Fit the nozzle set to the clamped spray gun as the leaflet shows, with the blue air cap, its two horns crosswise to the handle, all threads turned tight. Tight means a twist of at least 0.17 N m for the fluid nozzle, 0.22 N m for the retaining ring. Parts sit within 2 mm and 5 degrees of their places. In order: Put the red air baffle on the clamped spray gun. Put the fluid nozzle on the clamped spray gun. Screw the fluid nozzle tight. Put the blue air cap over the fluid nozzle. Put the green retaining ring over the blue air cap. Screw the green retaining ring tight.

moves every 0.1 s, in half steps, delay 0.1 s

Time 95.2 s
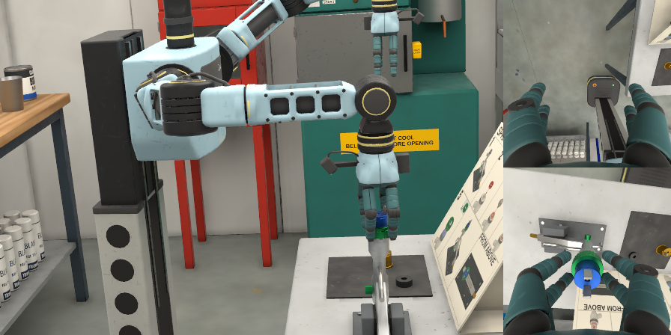C516 R545620583500600501467499594042t518471631i519529631m481529631r481471631e469566594 L576583754500600500483500402112t519566631i519434631m481434631r481566631e521540807

R498498502500340500500
R496498503500340498500e500498500
R496498503500340498500
R496498503500340498500
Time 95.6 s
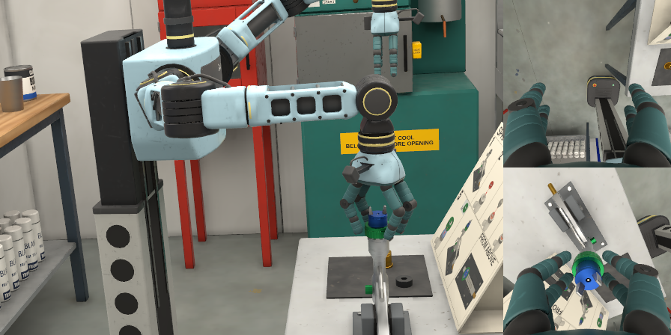C516 R545620583500600500410499544042t518471631i519529631m481529631r481471631e469566594 L576583754500600500483500402112t519566631i519434631m481434631r481566631e521540807

R498498502500340500500
R498498502500340500500
R498498502500340500500
R498498502500340498500e504496501
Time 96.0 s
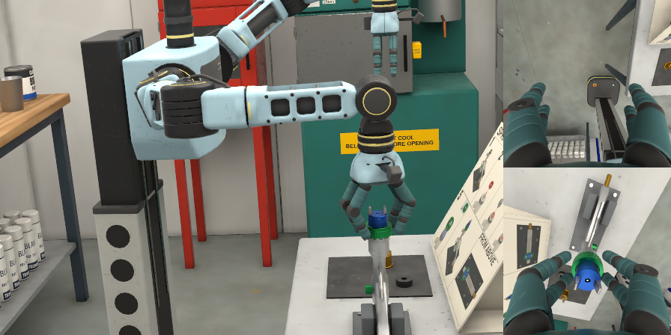C516 R545620583499600500410500457042t518471631i519529631m481529631r481471631e469567594 L576583754500600500483500402112t519566631i519434631m481434631r481566631e522540807

R498498500500340498500
R498498500500340498500
R498498502500342500500
R498498502500342500500
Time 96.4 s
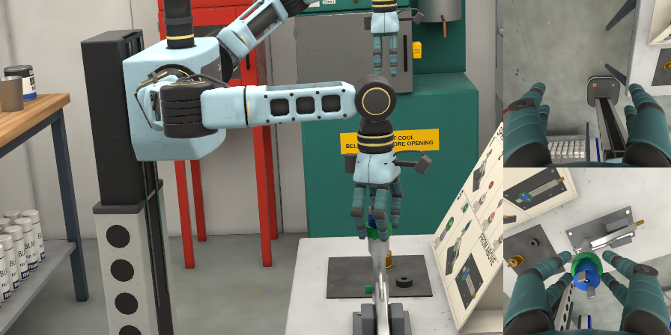C516 R545620583500600500477500403042t518471631i519529631m481529631r481471631e469567594 L575583754500600500483500402112t519566631i519434631m481434631r481566631e521540807

R498498502500368500500t500510500i500495500m500491500r500505500
R496498501500414500500
Rt500505500m500496500r500505500
Rt500499500i500495500m500496500r500505500
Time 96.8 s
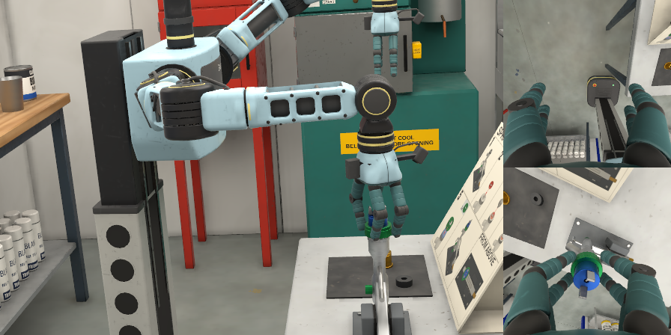C516 R545620583500600500535500406031t518478631i519525631m481523631r481475631e469567594 L576583754500600500483500402112t519566631i519434631m481434631r481566631e521540807

Ri500496500m500501500r500505500
Ri500496500r500501500
Rt500510497i500488496m500488496r500513496
Rt500519493i500475490m500474489r500526489
R498498502t500519493i500475489m500474489r500527488
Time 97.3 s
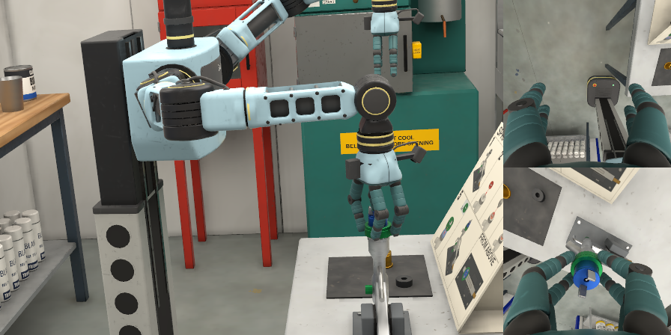C516 R545620583500600500536500407027t518478630i519521631m481521630r481477631e469567594 L576583754500600500483500402112t519566631i519434631m481434631r481566631e521540807

Rt500515495i500479492m500479492r500522491
R498498502500526500500t500513496i500481492m500481493r500520492
R498498502500574500500i500482493r500519493
R498498502500620500500t499512496m500482493e507492503
